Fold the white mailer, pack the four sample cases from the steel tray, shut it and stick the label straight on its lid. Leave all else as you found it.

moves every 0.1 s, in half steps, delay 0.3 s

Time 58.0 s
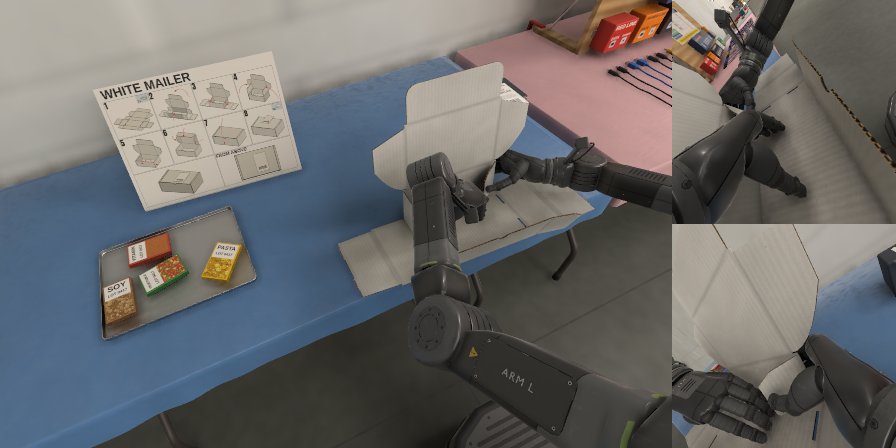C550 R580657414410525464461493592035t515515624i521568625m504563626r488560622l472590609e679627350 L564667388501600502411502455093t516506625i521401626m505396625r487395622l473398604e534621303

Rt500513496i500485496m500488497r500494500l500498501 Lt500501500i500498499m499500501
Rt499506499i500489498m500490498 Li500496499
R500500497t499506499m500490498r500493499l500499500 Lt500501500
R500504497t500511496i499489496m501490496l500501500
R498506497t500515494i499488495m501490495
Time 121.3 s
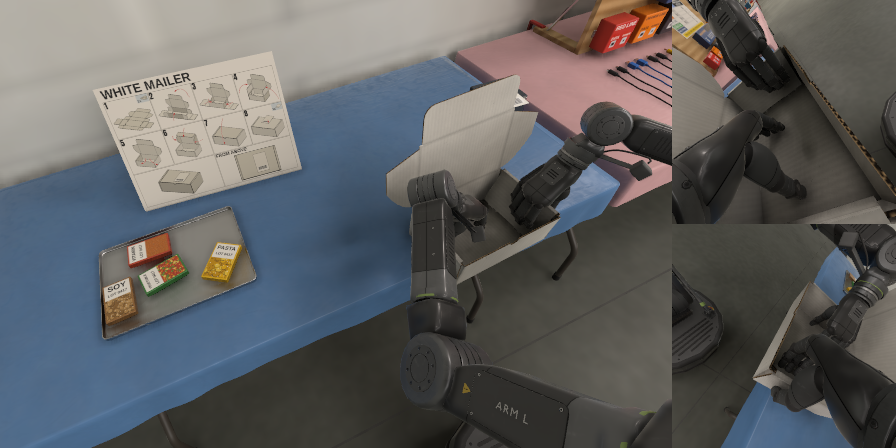C550 R602658383510599505410511457028t515526624i521569625m504570626r488568622l472565610e684616359 L562667378501600501414502449094t515508624i520400626m504397624r488395621l472400604e530628293

R506500501496500511500t501510497i500491498m500496499r500496499l500497500
R504500502496500511500t501511497i499491498m500496500r501495498l500497500
R504500502496500511500t501512496i499491497m500496499
R506500501494500509500t501513496i499490497m500496499
R507500502494500509500t501514496i500489497m500495499l500499500
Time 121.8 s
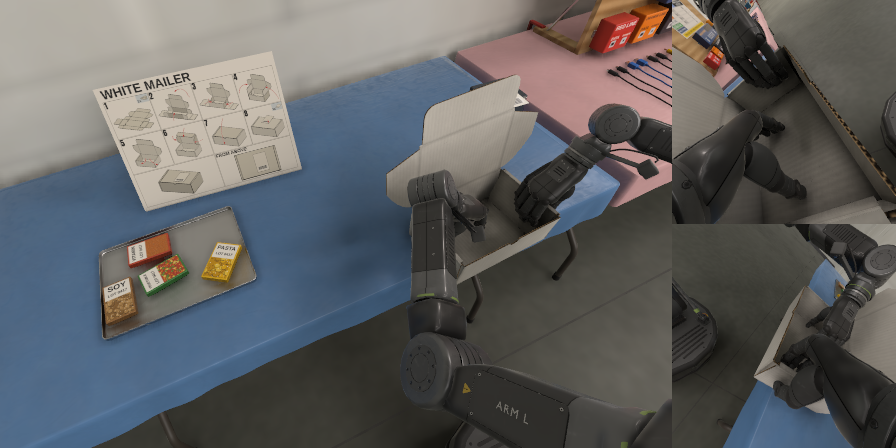C550 R603658384501600501410501457017t515533623i521564625m504566624r487564622l473565610e688618357 L562667378501600501414502449094t515508624i520400626m504397624r488395621l472400604e530628293

R507498502497500510500t501514496i500488497
R506498501497500510500t502515495i500487496m500494498l500499500
R504498502t502516495i499485495m500492497l500498500
Rt502516495i499485495r500495498l500497499
R500498500500502500500t502517494i499485495m501492497
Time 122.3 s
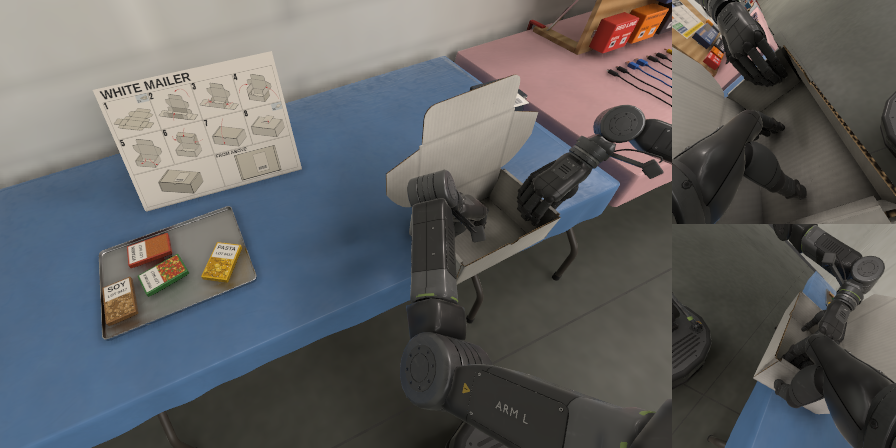C550 R604658384492600497410491456014t515536622i521564625m504565625r488564621l473563610e690619355 L562667378501600501414502449094t515508624i520400626m504397624r488395621l472400604e530628293

Rt502518493i500484494m501492497l500497499
R500498500t502519492
R499498498t502519492i500488495r500500501
Rt501515494i499490496m500497499
R498498497502500496500t500505499i499497499m500499500r500499500l500499500
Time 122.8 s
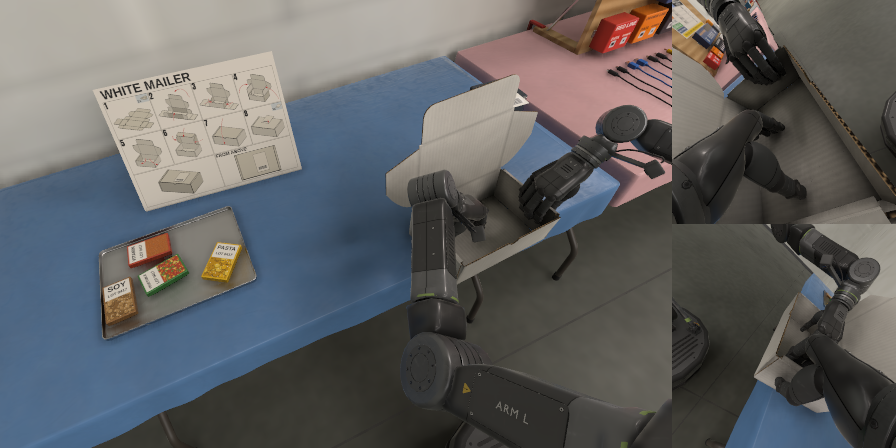C550 R605658384491599496410490457005t515539622i521558624m505559623r488560620l472561609e691620355 L562667378501600501414502449094t515508624i520400626m504397624r488395621l472400604e530628293

R496498498503500490500t500499500i500501500m500501500r500500499l500501500
R496500498504500489500t500499500i500501500m500501500r500501499l500502500
R496500498504500489500t500498500i500502500m500502500r500503500l500503500
R496500498506500488500t500498500i500502500m500503500r500503500l500503500
R496500498506500488500t500493500i500506500m500506500r500506500l500507500
R496500498504502489500t500484501i500512501m500511501r500511501l500511500
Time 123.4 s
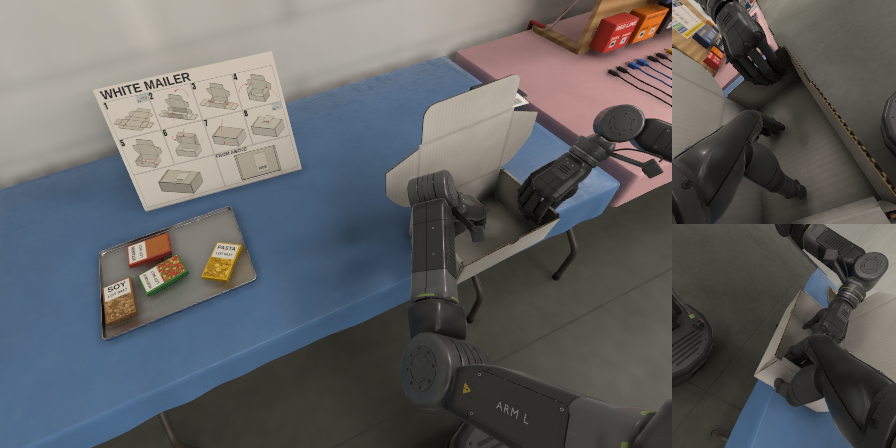C550 R604658384496600498410496457008t515537622i521560624m504561624r488561620l473562609e690619356 L562667378501600501414502449094t515508624i520400626m504397624r488395621l472400604e530628293

R499500498504502489500t500485501i500511501m500510501l500511500
R499500498t500490501i500508501
Rt500496501m500503501r500503501
Rl500501500
Rl500501500
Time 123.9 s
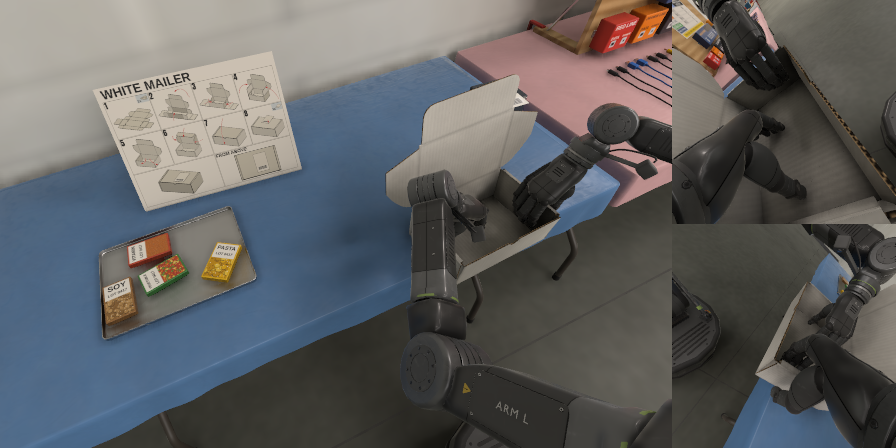C550 R604659384506600503410507458035t515522623i521572625m504572625r488573621l473575609e687617357 L562667378501600501414502449094t515508624i520400626m504397624r488395621l472400604e530628293

hold
hold
R500498497
hold
R500498497
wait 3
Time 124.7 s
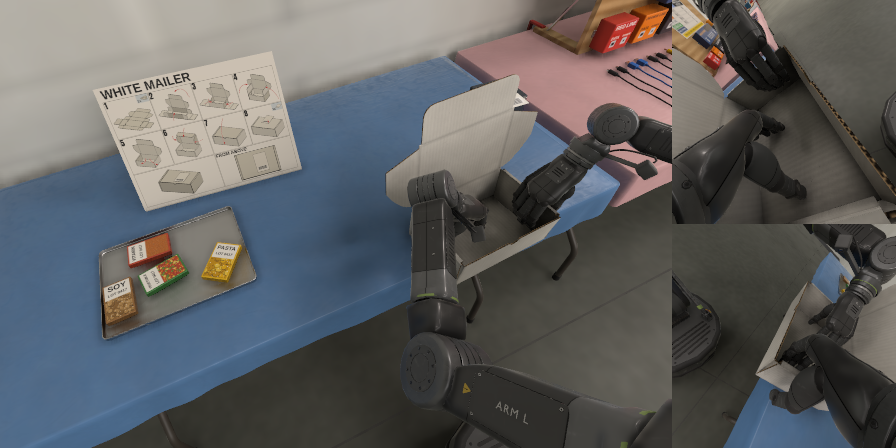C550 R604659384506600503410507458040t515519624i521574625m504574625r488575622l473577609e687617358 L562667378501600501414502449094t515508624i520400626m504397624r488395621l472400604e530628293

R500498503500500503500t500495500i500506500m500506500r500505500l500505500 L500482493
R499496508498498504500t500489500i500511500m500511500r500511500l500511500 L502452493
R500494510498498504500t500484500i500516500m500516500r500514500l500511500 L505426496
R500492510498500504500t500482500i500517500m500517500r500517500l500515497 L505418494500500500500t500502500i501495499
R502494509499500506500t500482500i500517500m500517500r500515499l499514495 L502418489502500499500
R499494508499500506500t500486499i500514499m500514500r500515499l499512495 L495422486502502496500
R500496510498500504500t500492499r500509500 L480434480502502493500
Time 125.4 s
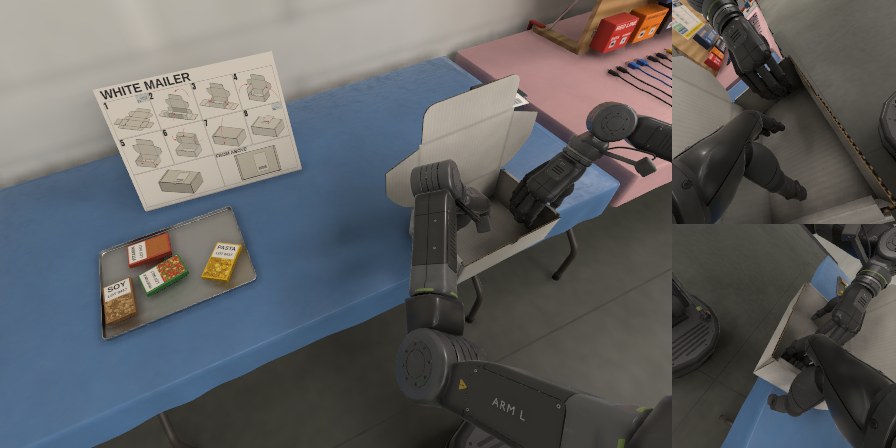C550 R604659385504600502410504457060t515510624i521584626m504584626r488585622l473587609e687617358 L563659378500600500414500449096t515509624i520401626m504396625r488395621l472400604e529626294

R500496510496500505500r500505500l500503498 L463450473504504492500
R502498509498500507500 L442468461506504488500
R502500509498500507500 L427482455507504485500
R502500509498500507500 L421490454507504485500
R502498509498500507500 L425494456506504488500
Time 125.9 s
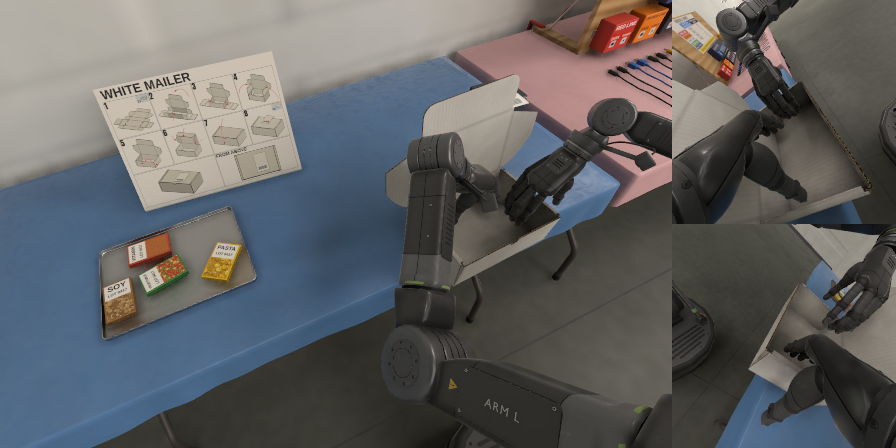C550 R604658388499600500410499457096t515490624i521604625m504604626r488605622l472601604e687617358 L559641374504600503413505451096t515511623i521396625m504396625r488395621l472400604e523622293

R504498509498500507500 L450520470504502492500
R504500509498500507500 L479546485
R504502509498500507500 L495562496
R503500510498500507500 L496562498
R503498510498500507500 L495562496
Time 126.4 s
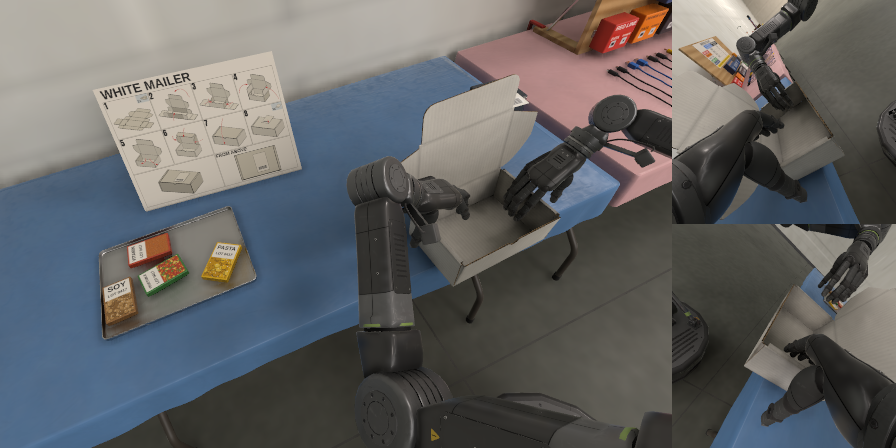C550 R604658391493600497410493457096t515490624i521604625m504604626r488605621l473600605e687617358 L542640363515598509413518454096t515511623i521396625m504396625r488395621l472400604e515624279

R503498508498500507500 L496558495
R503500508496500505500 L498536497
R503500508496500505500
R502498506498500504500
L502496499
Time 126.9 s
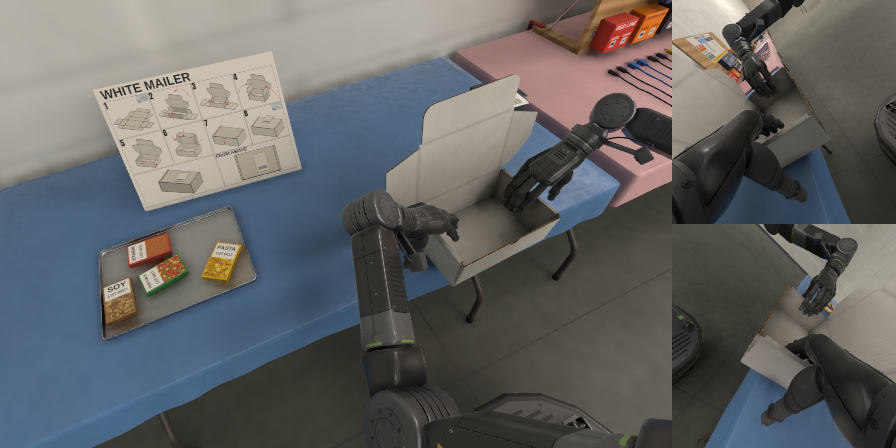C550 R604658394487599495411486457096t515490624i521604625m504604626r488605621l473600605e686618357 L540656362515598508413518454096t515511623i521396625m504396625r488395621l472400604e517628276

hold
hold
R506512501 L498512497
R511524504 L493524498
R508528504 L495528496
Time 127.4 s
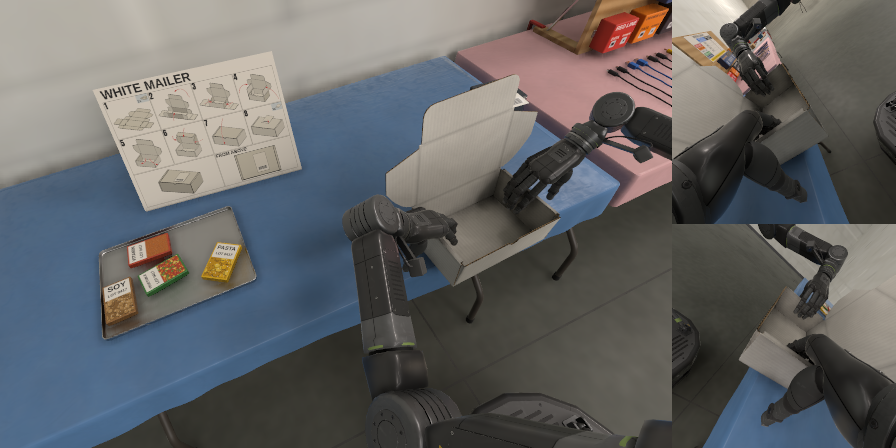C550 R604658395485599493411483457096t515490624i521604625m504604626r488605621l473600605e685618357 L540658362515598508413517454096t515511623i521396625m504396625r488395621l472400604e518628275

R507528502 L498526497l499498499
R506532501l499502499 L498530497
R508538501i500498501l498501499 L496536495
R508544501i500497501 L495540496
R510544503 L494542495
